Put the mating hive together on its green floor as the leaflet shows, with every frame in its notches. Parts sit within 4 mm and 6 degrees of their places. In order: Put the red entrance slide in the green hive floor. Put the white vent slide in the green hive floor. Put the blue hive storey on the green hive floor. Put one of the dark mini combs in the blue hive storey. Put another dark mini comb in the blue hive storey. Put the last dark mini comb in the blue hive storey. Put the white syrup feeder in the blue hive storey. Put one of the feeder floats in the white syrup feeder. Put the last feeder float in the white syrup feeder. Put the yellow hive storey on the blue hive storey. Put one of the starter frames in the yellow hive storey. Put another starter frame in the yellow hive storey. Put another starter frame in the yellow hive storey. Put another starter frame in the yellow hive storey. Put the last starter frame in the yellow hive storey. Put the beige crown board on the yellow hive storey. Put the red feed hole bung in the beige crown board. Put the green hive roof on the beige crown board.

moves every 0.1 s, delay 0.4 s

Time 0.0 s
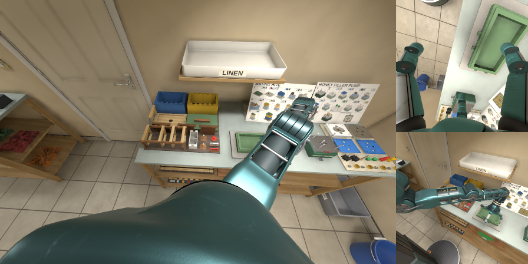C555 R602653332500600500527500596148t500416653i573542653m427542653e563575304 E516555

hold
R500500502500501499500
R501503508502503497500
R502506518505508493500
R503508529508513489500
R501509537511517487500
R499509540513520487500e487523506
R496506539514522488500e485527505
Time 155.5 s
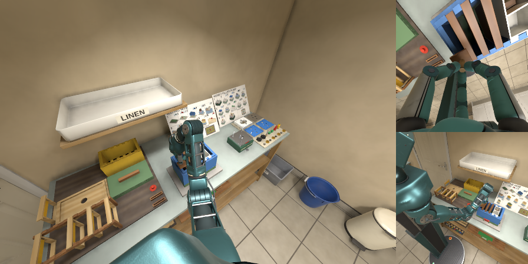C542 R481639353499600499590500457009t500487653i512507652m489506652e502627296 E555542

R535506525501499500500
R526519519t500505498i495496497
R515524511i494495497m506497497
R506522504t500506497i493495496m507496496
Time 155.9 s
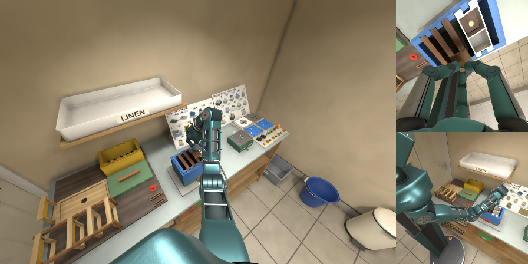C542 R499635366499600499590500457009t500487653i512507652m489506652e512617305 E555542

R500514500i493495496
Ri493495496
Ri493495496
Rt500504499i495496498m505498498
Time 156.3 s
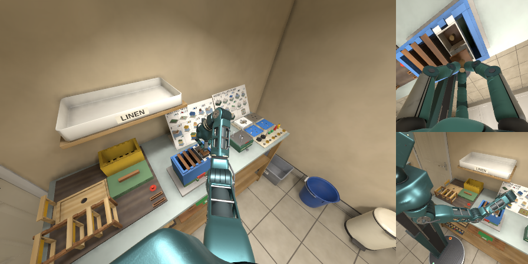C542 R509642373499600500591501458009t500488653i512507652m489506652e519613307 E555542

Ri495496498
R500499499501500501500t500504498i495496497
R500499499503500501500i495496497
R501505499503501501500
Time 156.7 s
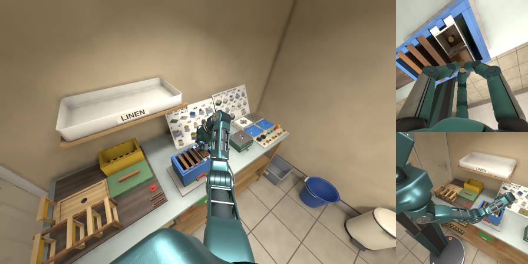C542 R509644374499600500591501458008t500488652i512507652m489506652e519615306 E555542

R501512499
R500516500
R500518500
R500517500i495496497
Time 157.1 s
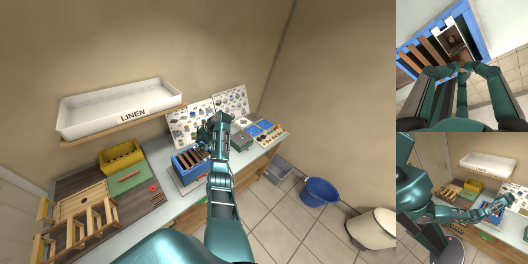C542 R509644373498600503591503458009t500488653i512507653m489506653e519616306 E555542

R500514500i495496497m506497497
R500511500t500505498i495496497
R500509500i494495497
R500505499
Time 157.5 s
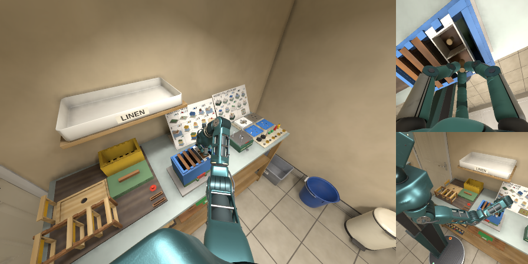C542 R509651373498600503590503457009t500488652i512507653m489506653e519619303 E555542

hold
R500500500
hold
Rt500504499i496497498m504498498
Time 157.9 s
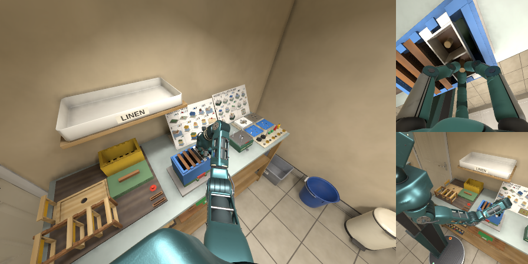C542 R509656373498600503590503457009t500488653i512507652m489506653e519621302 E555542

Rt500501499i499499499m502499499
Rt500499500i501500500m499500500
Rt500499500i501501500m499501500
Rt500498500i502501500m498501500
Rt500498500i503501500m497501500
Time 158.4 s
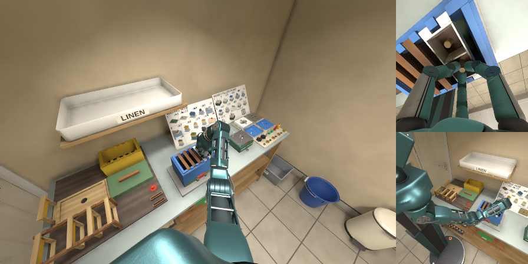C542 R509656373498600503590503457009t500487653i512507653m489506653e519621302 E555542

hold
Ri503502500m497502500
Ri503502501
hold
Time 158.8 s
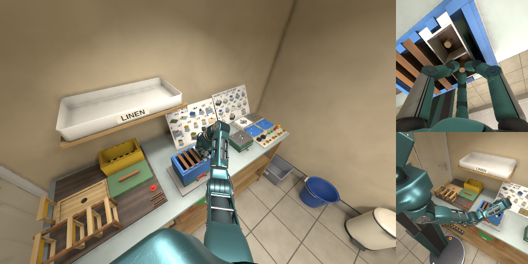C542 R509656373498600503590503457012t500485653i513507652m488507652e519621302 E555542

Ri503502502m498501501
Rm498501501
Ri504502501
Ri504502501m498501501
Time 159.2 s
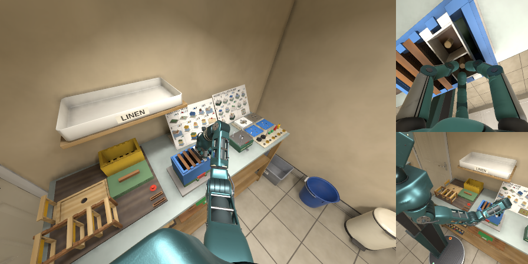C542 R509656373498600503590503457014t500484653i513508652m487508652e519621302 E555542

R500501501
R500501502i504502502m497501502
R499501502
R499501503i505503502
Rt500499500
R500501502i505503502
R500499501t500498500m499501500
R501496501
